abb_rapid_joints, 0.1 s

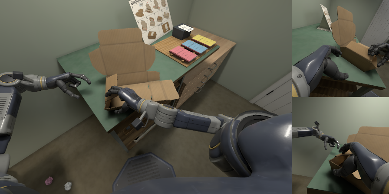R joints 58 42 -109 131 -5 -39 75, 383 58 898, 28 71 -65, 79 22 58, 67, tips 15 6 125, 24 88 125, 7 89 126, -10 40 66, -21 39 60. L joints 54 63 -63 65 120 -85 -19, 508 198 890, -42 -69 -59, -78 61 -16, 73, tips 15 -3 124, 24 -91 126, 7 -91 126, -10 -40 66, -21 -39 60. Torso joints 447. Base. Head -14 54. Camera 103 -17 1298, 56 -14 -81, -25 -97 0
T_ROB_R: MoveAbsJ [58.0,42.5,-109.1,130.9,-4.7,-39.3,75.2], vmax, fine, tool0;
T_ROB_R: g_MoveTo 67.0;
T_ROB_R: Set_thumb [14.7,6.3,124.7];
T_ROB_R: Set_index [23.8,87.6,125.5];
T_ROB_R: Set_middle [6.8,89.0,125.5];
T_ROB_R: Set_ring [-9.8,40.3,65.6];
T_ROB_R: Set_little [-21.4,39.1,60.0];
T_ROB_L: MoveAbsJ [54.5,62.7,-63.1,65.0,120.0,-85.4,-18.9], vmax, fine, tool0;
T_ROB_L: g_MoveTo 72.9;
T_ROB_L: Set_thumb [15.0,-2.9,124.3];
T_ROB_L: Set_index [24.0,-90.6,125.6];
T_ROB_L: Set_middle [6.6,-90.9,125.5];
T_ROB_L: Set_ring [-9.7,-40.2,66.0];
T_ROB_L: Set_little [-21.4,-39.3,59.8];
Set_torso [446.8];
Set_base [0.0,0.0,0.0];
Set_head [-14.4,54.4];

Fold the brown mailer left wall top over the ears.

T_ROB_R: MoveAbsJ [57.9,42.6,-108.9,130.7,-4.4,-39.5,75.3], vmax, fine, tool0;
T_ROB_R: g_MoveTo 66.2;
T_ROB_R: Set_thumb [14.9,6.5,124.7];
T_ROB_R: Set_index [23.8,86.9,125.5];
T_ROB_R: Set_middle [6.2,87.6,125.7];
T_ROB_R: Set_ring [-9.8,40.4,65.6];
T_ROB_R: Set_little [-21.1,39.1,60.2];
T_ROB_L: MoveAbsJ [55.5,60.7,-64.9,64.7,120.4,-81.5,-13.2], vmax, fine, tool0;
T_ROB_L: Set_thumb [15.1,-2.6,125.0];
T_ROB_L: Set_index [23.9,-90.2,125.6];
T_ROB_L: Set_middle [6.6,-90.7,125.5];
T_ROB_L: Set_ring [-9.8,-40.3,66.4];
T_ROB_L: Set_little [-21.3,-39.2,59.9];
Set_head [-14.2,54.4];
